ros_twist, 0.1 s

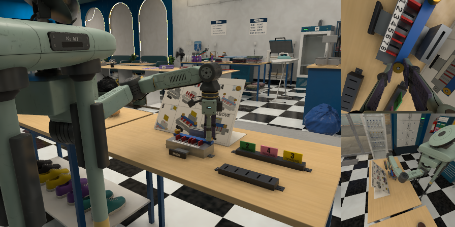R 497 -404 74, 0 1 -100, 100 1 0, 25. Base. Camera -450 -497 415, 94 24 -26, 25 -97 -3

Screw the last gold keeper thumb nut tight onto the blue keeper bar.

twist: {linear: {x: 0.000, y: 0.000, z: 0.000}, angular: {x: 0.00, y: 0.00, z: 0.00}}
gripper: {position: 0.000}
cmd_vel: {linear: {x: 0.000, y: 0.000}, angular: {z: 0.00}}
